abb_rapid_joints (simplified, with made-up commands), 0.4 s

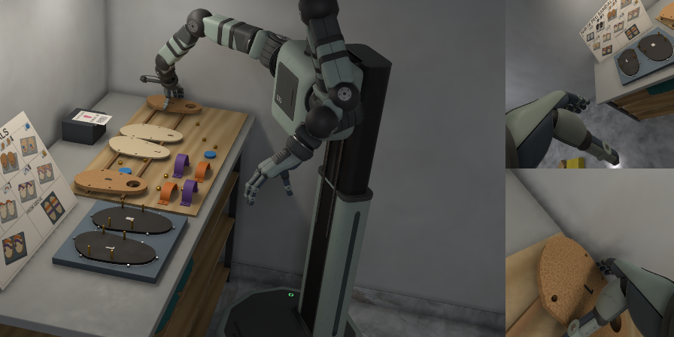R joints 107 49 -15 67 34 -18 57, 287 -698 27, -1 2 -100, -55 -84 -1, 81, tips 13 -28 92, 18 106 92, 3 108 94, -11 108 90. L joints 159 1 -75 134 -57 -13 -44, 328 415 297, -1 -1 -100, -100 -1 1, 81, tips 13 10 103, 18 -89 104, 3 -90 105, -11 -90 102. Torso joints 764. Base. Camera 844 1582 1051, -33 -81 -48, -94 33 9
T_ROB_R: MoveAbsJ [106.7,49.4,-15.5,67.5,34.1,-18.4,56.5], v10, fine, tool0;
T_ROB_R: g_MoveTo 80.6;
T_ROB_R: Set_thumb [12.8,-28.3,91.8];
T_ROB_R: Set_index [17.6,106.4,92.5];
T_ROB_R: Set_middle [3.1,107.6,93.6];
T_ROB_R: Set_ring [-10.5,107.9,90.2];
T_ROB_L: MoveAbsJ [158.7,1.5,-74.9,133.8,-56.8,-12.8,-44.0], v10, fine, tool0;
T_ROB_L: g_MoveTo 80.6;
T_ROB_L: Set_thumb [12.6,10.3,103.3];
T_ROB_L: Set_index [17.7,-89.0,104.3];
T_ROB_L: Set_middle [3.4,-89.5,105.3];
T_ROB_L: Set_ring [-10.5,-90.1,102.1];
Set_torso [764.4];
Set_base [0.0,0.0,0.0];

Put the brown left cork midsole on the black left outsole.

T_ROB_R: MoveAbsJ [106.2,49.5,-15.1,67.2,34.0,-18.4,56.7], v10, fine, tool0;
T_ROB_R: Set_thumb [12.7,-28.4,91.7];
T_ROB_R: Set_index [17.5,105.9,93.1];
T_ROB_R: Set_middle [3.4,106.8,93.1];
T_ROB_R: Set_ring [-10.5,108.0,90.4];
T_ROB_L: MoveAbsJ [158.8,1.5,-74.9,133.9,-56.8,-12.8,-44.0], v10, fine, tool0;
Set_base [0.0,0.1,0.0];
